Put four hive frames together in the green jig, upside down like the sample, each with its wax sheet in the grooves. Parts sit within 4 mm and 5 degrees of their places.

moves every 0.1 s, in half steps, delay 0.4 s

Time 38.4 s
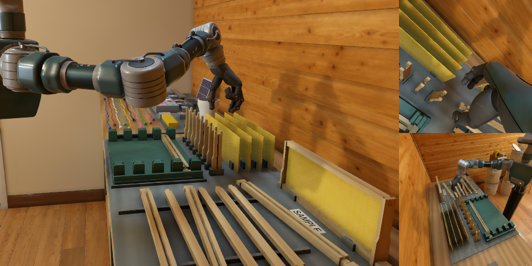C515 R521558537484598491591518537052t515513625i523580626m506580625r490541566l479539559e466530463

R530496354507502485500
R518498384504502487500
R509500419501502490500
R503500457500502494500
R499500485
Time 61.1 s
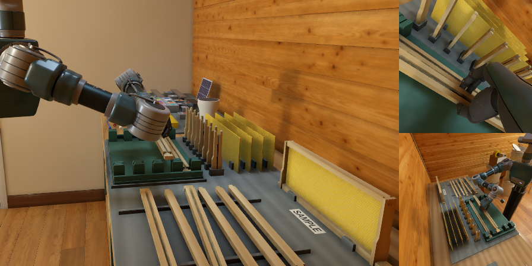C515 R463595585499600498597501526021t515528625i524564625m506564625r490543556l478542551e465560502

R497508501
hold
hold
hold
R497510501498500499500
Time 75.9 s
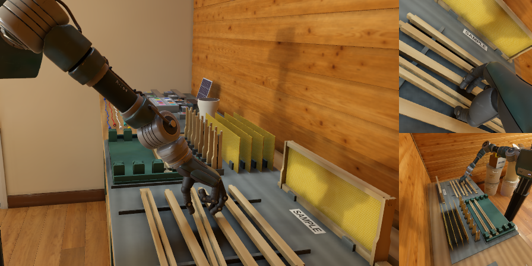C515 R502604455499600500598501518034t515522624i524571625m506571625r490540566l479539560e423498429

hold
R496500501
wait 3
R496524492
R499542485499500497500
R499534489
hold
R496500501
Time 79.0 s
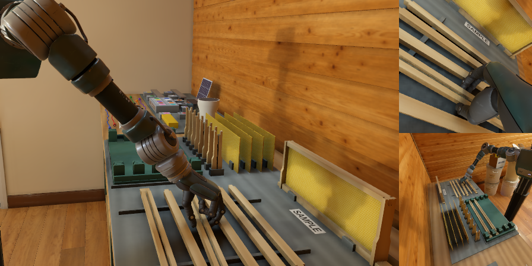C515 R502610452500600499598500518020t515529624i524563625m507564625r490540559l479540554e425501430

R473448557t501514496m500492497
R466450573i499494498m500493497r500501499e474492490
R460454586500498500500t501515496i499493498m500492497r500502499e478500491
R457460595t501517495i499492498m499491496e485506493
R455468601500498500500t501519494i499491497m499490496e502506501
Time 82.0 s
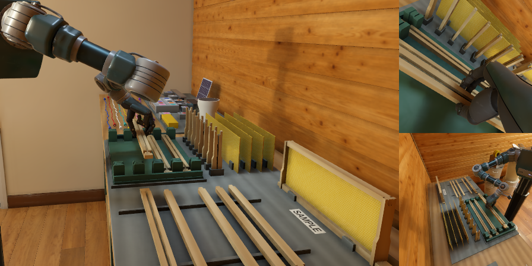C515 R448592580501600499597500525020t515528624i524564625m507564625r490543556l478542551e464534502

R497502501497500501500
R499508502495500503500t502522493
R499512502495500503500
R497514501
R498516499
R498516499t502521493i499491497
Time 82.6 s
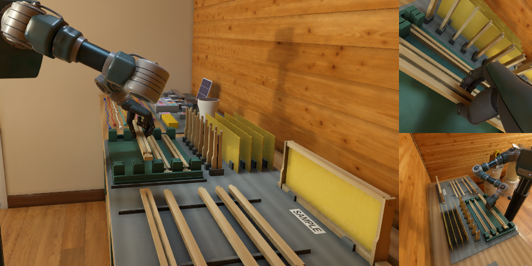C515 R448593580500600499597500525020t515528624i524564625m507564625r490543556l478542551e464535503

R498516499
R497516501e499500502
hold
hold
hold
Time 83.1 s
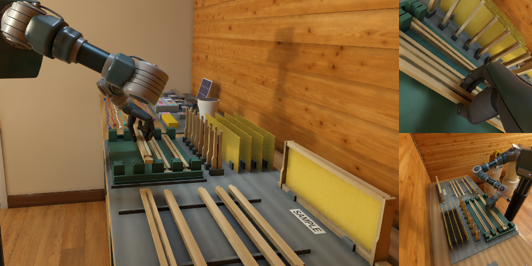C515 R448597580499600496597502525020t515528624i524564625m507564625r490543556l478542551e463536503

hold
hold
hold
hold
hold
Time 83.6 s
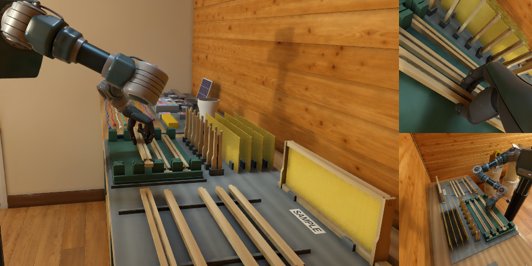C515 R448600580499600496597502525020t515528624i524564625m507564625r490543556l478542551e463536503

R498510499497500501500
R498522499497500503500
R497534501499500504500
R497538503499500504500
R497532501
R497522501
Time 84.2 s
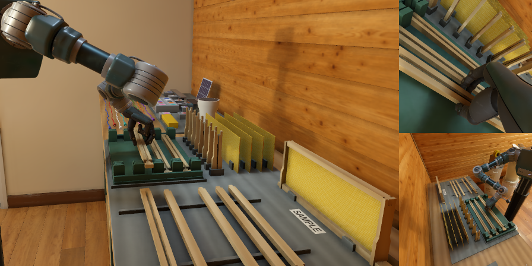C515 R448601579498600495597503525020t515528624i524564625m507564625r490543556l478542551e463537503

Rt503522493m498489496
Rt504526491i498490497m498488496
R496506501t504528490m499487495
hold
Rt503522493i499492498m500490496
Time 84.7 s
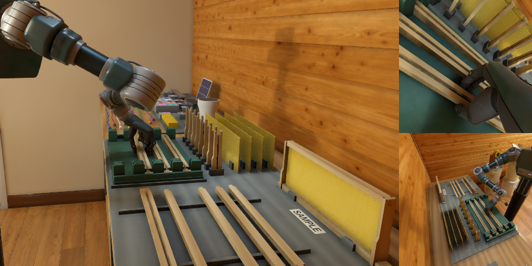C515 R448608580496600495597505525020t515528624i524563625m507563625r490543556l478542551e462540503

Rt501507498i500497499m499497499
R496504501t500499500i500501500m499500500
Rt500499500i500502500m499502500
Rt500499500i500503500m500502500
Rt500499499i500504500m500503500
Rt501495500i500508501m500508500r500499501l500499501
Rt501490500i501516501m500516500r500499502
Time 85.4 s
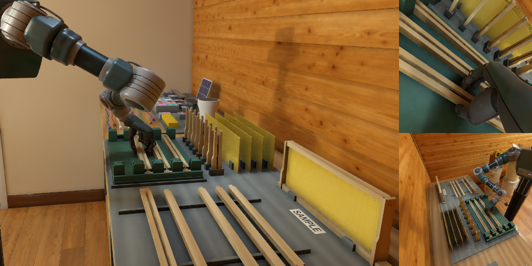C515 R448608580496600495597505525022t514526624i523563624m506563625r490543556l478542551e461540503

R498500499t501489501i501522502m501520501r500498506l500499504
R498492499t500493500i501523501m501518500r500499504l500499504
R504480499t500497500i500520500m501516500r500497504l501499506
R510462495i500508500m501514500r500499505e511476491
R514450481i500495500l501499504e516466478
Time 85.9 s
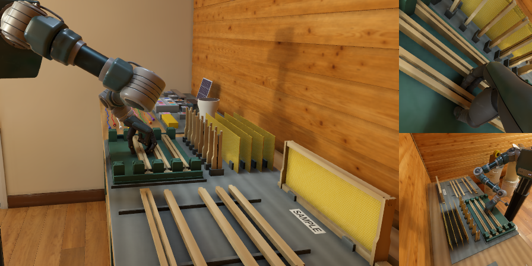C515 R448608580496600495597505525037t515518624i523569624m505572624r490542557l478541552e461540504

R522456457i500493501m500497501l500500502e513462447
R532468433i500492501m500492501e505462418
R542472415501500498500i500496500m499491500r500500501e498456394
R549472406i500498500m500494500e489450385
R551472405501500498500e477448381
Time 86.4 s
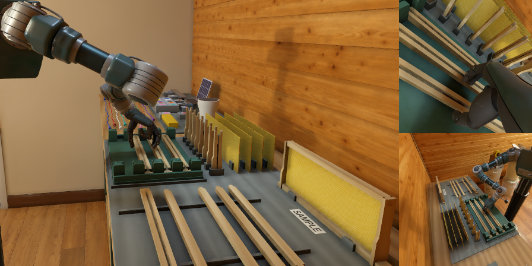C515 R450601577496600495597505525060t515513624i524587625m507590624r490540565l479539559e463536501

R550472405e466446382
R546474403e455446385
R543478400501500498500e442448387
R539482399e432450392
R536486396
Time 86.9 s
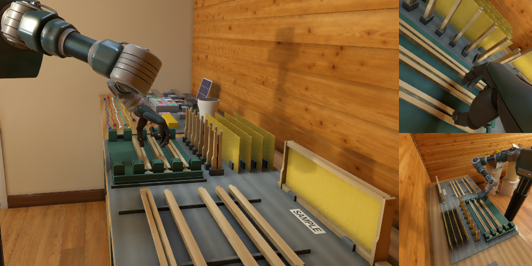C515 R462593553497600496597504525052t515513624i524580625m507580625r490540566l478539559e461525474

R530490394
R527494391501500498500
R521500389
R515506389
R508510389
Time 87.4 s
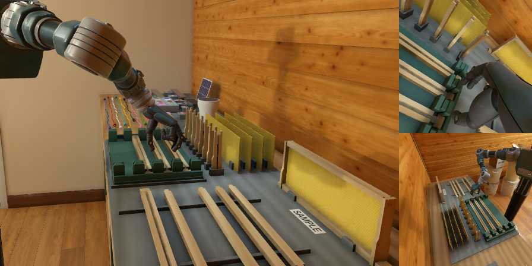C515 R474588526498600496597503525052t515513624i524580625m507580625r490540566l478539559e446511446

R504514390503500499500
R497518390e424468469
R495522391
R492524393
R491526392
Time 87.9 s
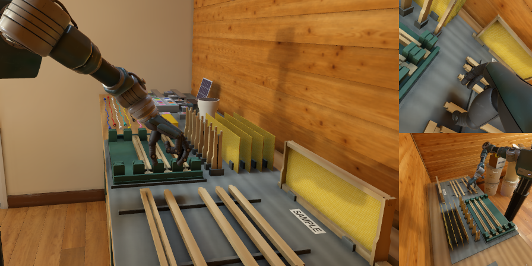C515 R478590497498600497597502525052t515513624i524580625m507580625r490540566l478539559e423500429

R490526394501498498500
R489526396
R491524411
R495524431
R498524461
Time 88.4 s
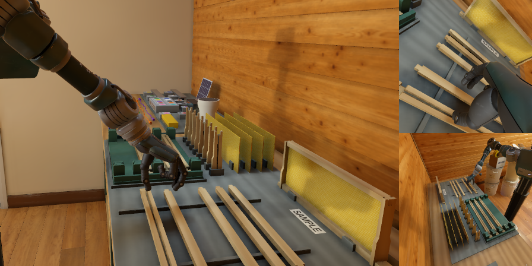C515 R477596467499600499597501525052t515513624i524580625m507580625r490540566l478539559e407492424

R499522485
R499514497
hold
R499500504
hold
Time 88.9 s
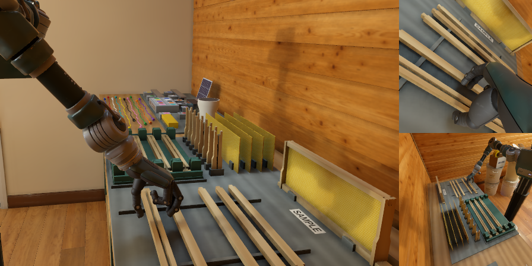C515 R475603449499600499597501526052t515513624i524580625m507580625r490540566l478539559e403491423

hold
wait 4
R503520490501500498500t500505500i500494500m500495500
R507538479t500511500i500489500m500489500
R505530483t500511500i500488500m500488500
Rt500510500i500488500m500488500
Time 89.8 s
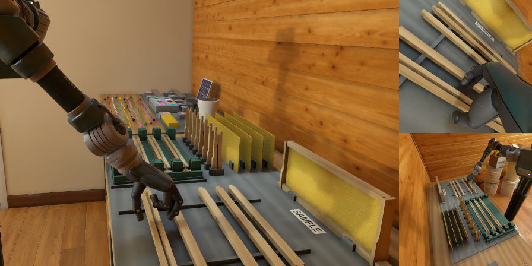C515 R475604449500600499597501526052t515513624i524580625m507580625r490540566l478539559e403493423

R497500503500502500500t500509500i500494500m500495500
Rt500502500i500495500m500495500
Rt500499500i500498500m500499500
Rt501513496i499491497m499491497r500501499l501500499
Rt503530488i498485494m499486493r500500497l501500497
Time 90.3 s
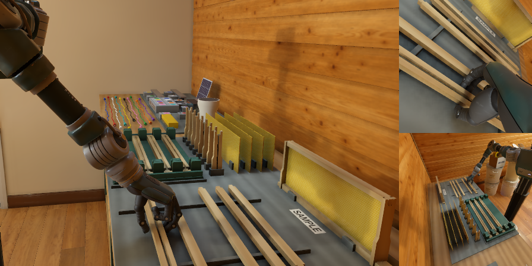C515 R476610445500600500597500526028t515524624i524568626m507568625r490540566l478539559e403498423

R499496502t504537483i497482492m499482491
R499486502t504535484i497483493m499484492r500500497
R499474504t504536484i497480493m499482492r500500497l500500498
R499454510t504535485i498481493r500500497l500500498
R501438523t504531487i498483494m499484493r500500497l500501498
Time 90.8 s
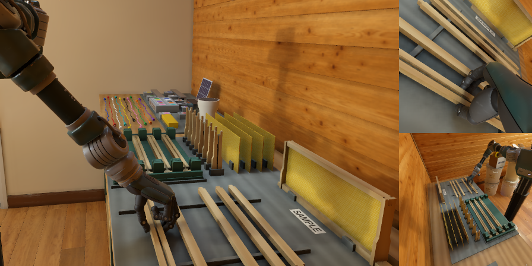C515 R476610446500600500597500525021t515527624i524563625m506563625r490540565l479540558e403498423

R503436549t503527490i498486495m498486494r500500497l501501498
R506446573t503522493i498489496m498489495l500501498
R508462593t502518495i499490497m499490496r500501497l500501498
R509474604t502516496i499491498m499492497l500500498
R509480608t502515496i499492498l500501498
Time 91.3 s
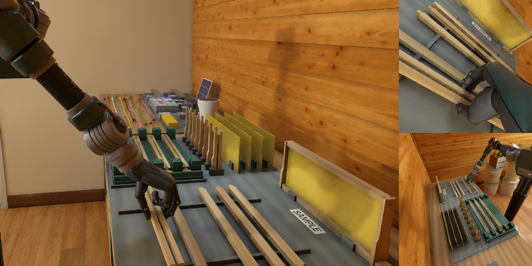C515 R477601448500600500597500525020t515528624i524563625m508564625r490540560l479540555e403490423

R508482607t502515496i498493498m499493497r499501499
R505482609t502514497
R503482608t502516495r499502499
R499484609t502519494i499491497m500492497
R492486609t502520494i499490497m500491497
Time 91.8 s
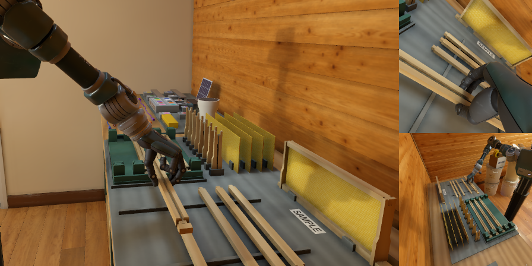C515 R479591471500600500597500525021t515527624i524563625m506563625r491541557l479541551e408488425

R484488608t502522493i499488496m500490496
R476490608t502523492m499489495
R468492605t502522493
R463494604m499490496
R453498600
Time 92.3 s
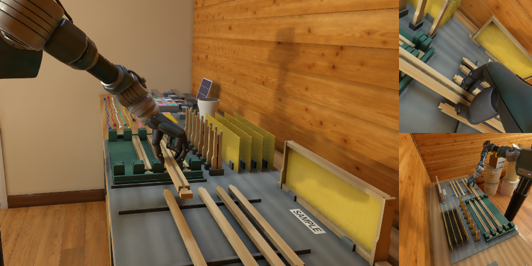C515 R480587500500600499597500525021t515528624i524563625m506563625r490543556l478542551e422498429

R448502597t502521493i498490496e570546571
R440504594t502520494i498490497m500491496
R437504591t501519494
R430506587t501520494
R428508582e544558600
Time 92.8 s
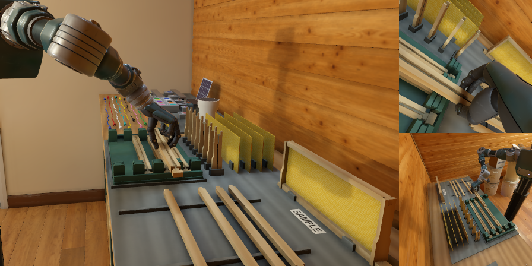C515 R472586527500600499597500525020t515528624i524563625m506563625r490543556l478542551e441512442

R426510581e535558608
R426510581e525560613
R426510581t502519494e515558616
R429510578e505552615
R437508566e496542597
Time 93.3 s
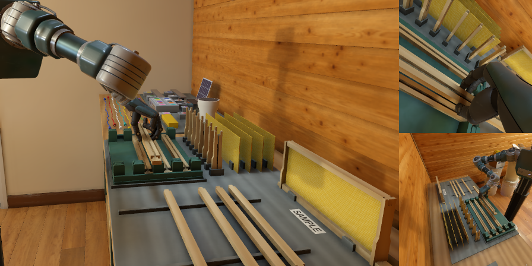C515 R455587551500600499597500525021t515528624i523563625m506563625r490543556l478542551e457527467

R449508553e491534575
R469510532e490522543
R484514516502500501500e493512517
R492510504
hold
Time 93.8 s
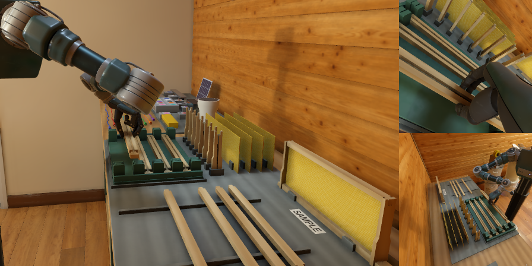C515 R437590571500600499597500526021t515528624i523563625m506563625r490543556l478542551e461541498

hold
hold
R501506503499500502500
R503514503497500503500
R503516503
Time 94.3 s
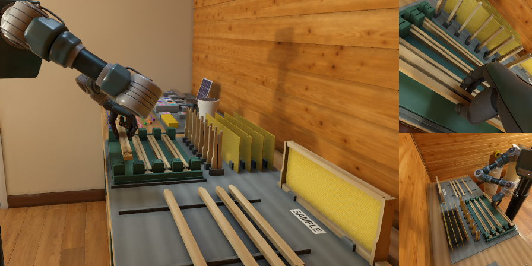C515 R433593576500600499597500526021t515528624i523563625m506563625r490543556l478542551e459545504

R499516502
R497516501
R498516499
R498514499
R497514501
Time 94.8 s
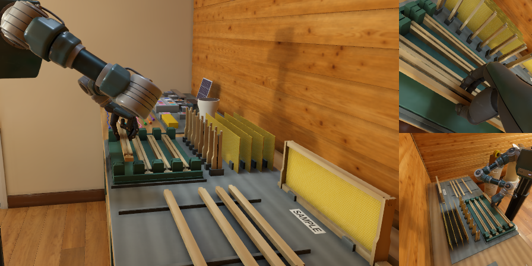C515 R434595576498600498597502526021t515528624i523563625m506563625r490543556l478542551e459545503

R497508501
hold
hold
R497510501502500501500
R497522501501500503500
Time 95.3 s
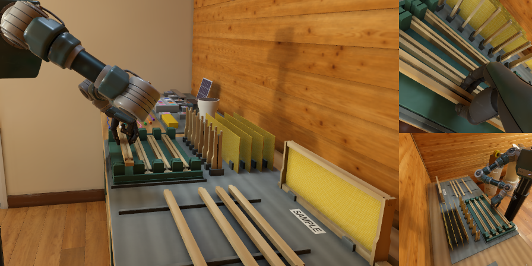C515 R434599576498600498597502526021t515527624i523563625m506563625r490543556l478542551e458547503

R497532501503500503500e497504491
R497536501503500503500
R498532499501500503500
R498522499
R497512501t502522493m500492497
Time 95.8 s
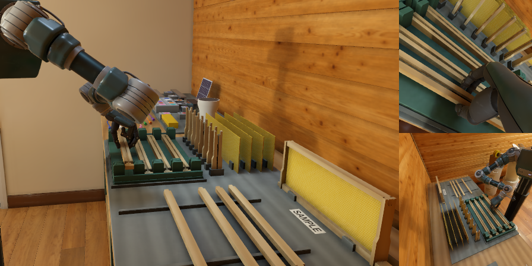C515 R434603576497600499597503526021t515527624i523563625m506563625r490543556l478542551e457548502

Rt502523493i499489497m500491497
Rt502525492i499490497
Rm499491497
R497506503t502518495i499493498m499493498
R497504503t501506498i500497499m500498499
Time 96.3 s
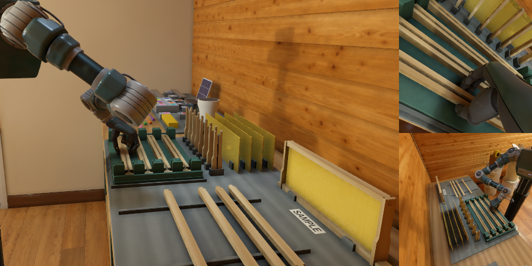C515 R434608576496600500597504526020t515527624i523562625m507563624r490543556l478542551e456549500

Rt500499500i500501500m501501500
Rt500499500i500502500m501502500
Rt500499500i500503500m500503500
R496502501t500499500i500504501m500504501
Rt501496500i501510501m500508501r500499501l500499501
Rt501493500i501515501m500513501r501497503
R497500501t501495500i501516501m499514501r500498506l501498505
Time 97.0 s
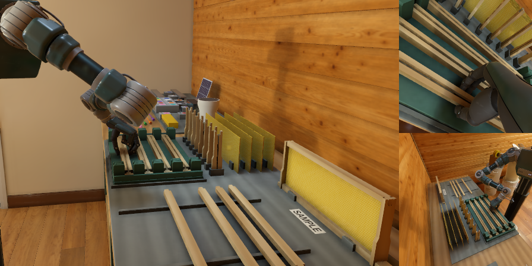C515 R434608576496600500597504525023t514524624i523562624m507563624r490543556l478542551e456549500

R498492499t500498500i501514501m499512501l501499504
R502480501t500501500i501511500m499511500r500500503l501499506
R508460501500498500500i500501500m499509500r500500502
R514448496500492500500i500495500m500507501r500500502l500499504e520464490
R524450491500484500500m500497500r500500502l500500502
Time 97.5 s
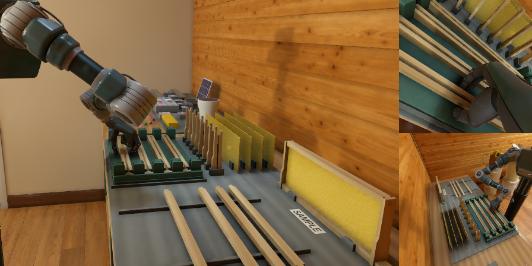C515 R433608576496600500597504526038t515518624i523572625m507571625r490540559l478541552e456550500

R536458486500478500500i500496500m501494500r500500502l500500501
R548458482501470498500i500498500m501494500r500500502
R555454480501464498500r500500502
R558454477501464498500m500498500
R560454477500464500500
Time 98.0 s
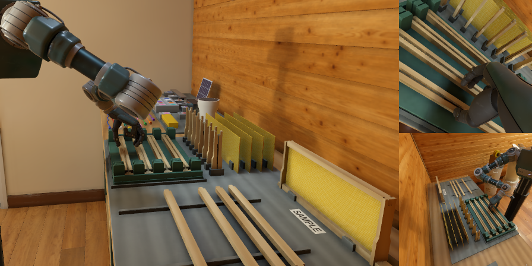C515 R437599575496600500595504531045t515519624i524577625m506581625r490540564l478539559e460543497

R560456477500462500500
R562456478500462500500e488430427
R560460477501462498500
R562462478501462498500
R562468476500462500500
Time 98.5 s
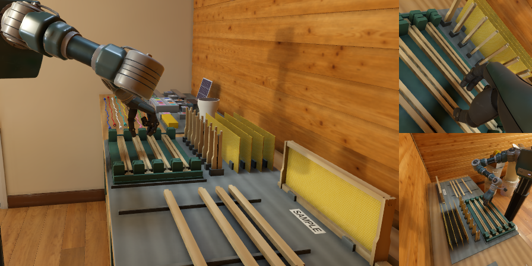C515 R452587569496600499581503559041t515519624i524575625m506575625r490540566l479539559e462526478

R563470474500464500500
R563474474503462499500
R564476477503462499500
R565480475500462500500
R565482475500462500500
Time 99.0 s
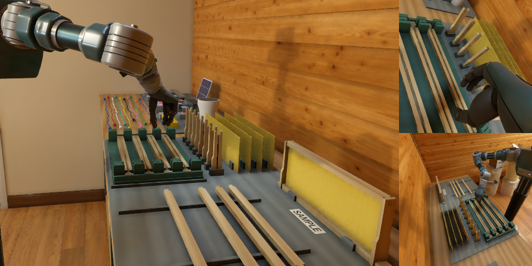C515 R469577563497600498556503583041t515519624i524575625m506575625r490540566l479539559e458512462

R567486475501462498500
R567490473501462498500
R567492473501460498500
R569494476503460499500
R567498475502462501500
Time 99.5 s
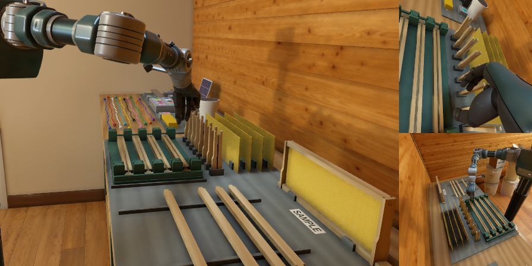C515 R488571556498600499525501597041t515519624i524575625m506575625r490540566l479539559e456507458

R562500476500466500500e525508548
R550502480501472498500
R536506486501478498500
R520514492501486498500
R508518496
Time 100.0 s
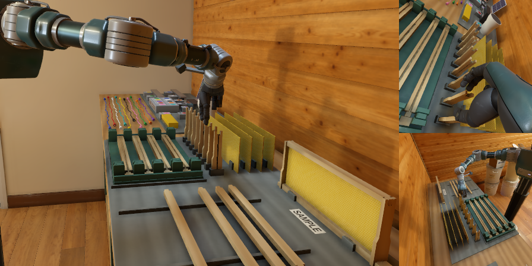C515 R507570549499600500491500600041t515519624i524575625m506575625r490540566l479539559e460509465

R501512498
hold
hold
hold
hold
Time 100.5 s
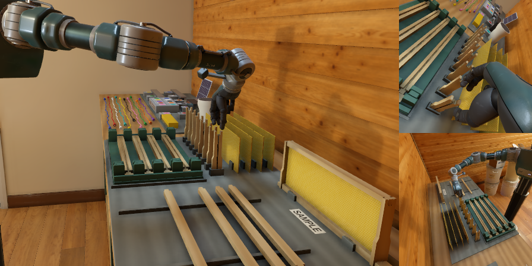C515 R517573545500600501474499597041t515519624i524575625m506575625r490540566l479539559e463512472

hold
R494498500
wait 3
R498508499t500502500i500497500m500498500
R499520497t500504500i500495500m500495500
R499532497t500504500i500495500
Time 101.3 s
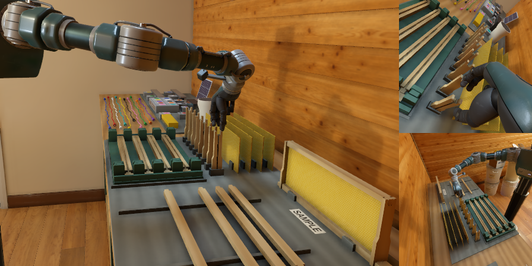C515 R517573545500600501475499597041t515519624i524575625m506575625r490540566l479539559e463512472

R499538497498502499500t500504500i500495500m500495500
R496534499t500504500i500495500m500495500
R496526499t500504500i500495500m500495500
Rt500504500i500495500m500495500
R496504501t500504500i500495500m500495500
